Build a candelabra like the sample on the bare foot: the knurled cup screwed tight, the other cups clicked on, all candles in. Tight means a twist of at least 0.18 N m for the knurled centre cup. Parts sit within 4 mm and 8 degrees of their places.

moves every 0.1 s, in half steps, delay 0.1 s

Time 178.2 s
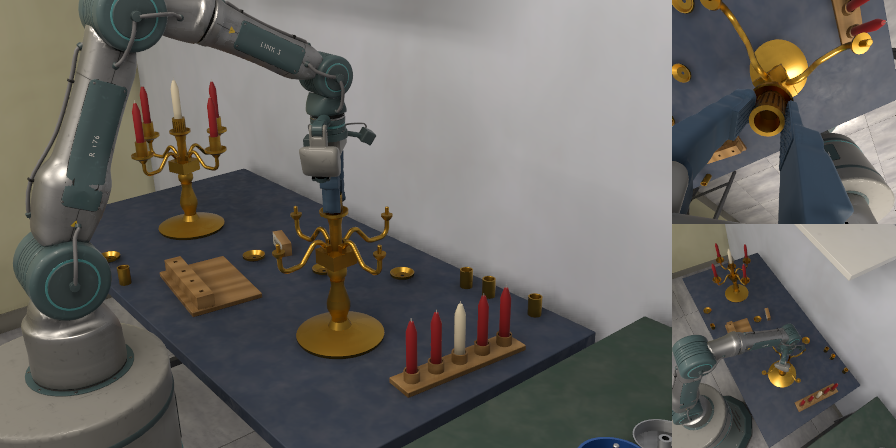C523 R491639601500600500483500401032e419537552

R492498501500546500500
R489498504500578500500
R485498507500602500500
R486498512500614500500
R487498513500616500500
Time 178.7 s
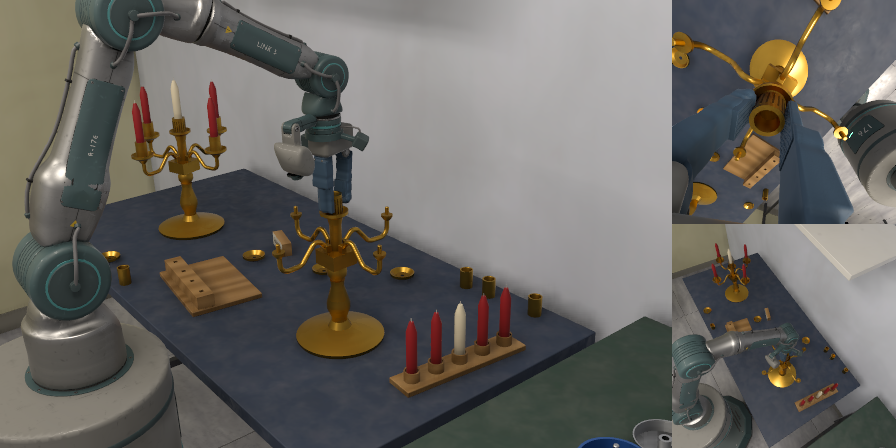C523 R489639602500600500431500428032e418537552

R491498513501616498500
R494498515503616499500
R497498516502616499500
R501498516502616498500
R506498515502618500500
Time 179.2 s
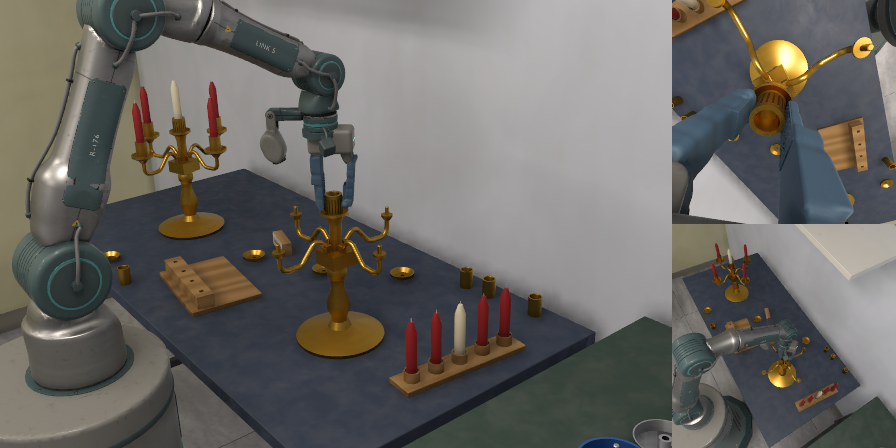C523 R488639606500600499403500522032e418537554

R508498512502618499500
R511498510502616499500
R512498508501616499500
R514498505501616498500
R514498502501614498500
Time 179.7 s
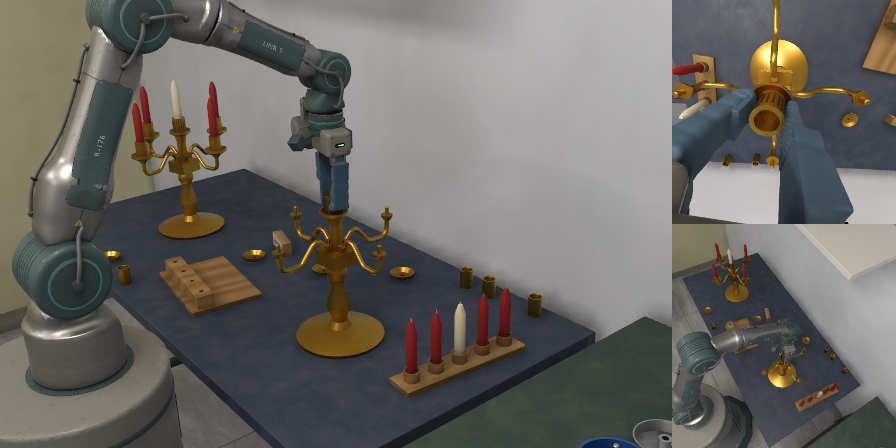C523 R490639609499600500460500592032e420538556

R513498499500596498500
R508498498502576498500
R506498497502554498500
R503498497501540498500
R503496497501534497500
